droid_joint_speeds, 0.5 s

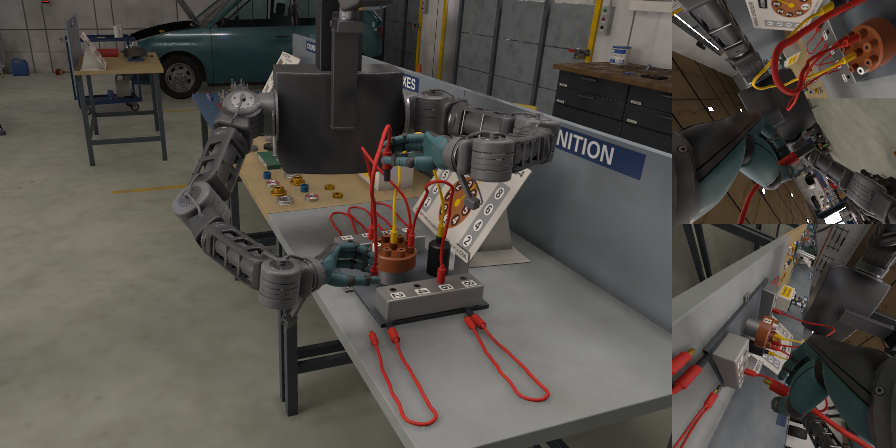R joints 58 22 -59 61 -41 97 12, 520 -1 959, -1 97 -23, -99 2 12, 27, tips 15 26 125, 21 68 125, 4 68 125, -12 69 122. L joints 89 34 -83 78 -7 103 10, 440 41 1175, -32 -94 -14, 95 -32 0, 8, tips 16 -37 123, 21 -60 125, 4 -60 125, -12 -55 121. Torso joints 304. Base. Camera 1521 -225 1500, -91 14 -39, 14 99 2

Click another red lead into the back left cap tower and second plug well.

[0.00, 0.00, 0.00, 0.00, 0.00, 0.00, 0.00, 0.72, 0.000, 0.000, 0.000, 0.000, 0.000, 0.000, 0.000, 0.000, 0.000, 0.000, 0.000, 0.000, 0.00, 0.00, 0.00, 0.00, 0.00, 0.00, 0.00, 1.00, 0.000, 0.000, 0.000, 0.000, 0.000, 0.000, 0.000, 0.000, 0.000, 0.000, 0.000, 0.000, 0.000, 0.000, 0.000, 0.000]
